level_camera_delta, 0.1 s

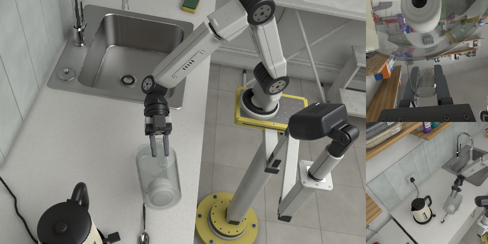R 45 796 525, 15 28 -95, 99 0 15, 22. Camera 1941, 10 78 62, 99 -13 0

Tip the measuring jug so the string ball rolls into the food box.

R497500514490500499478
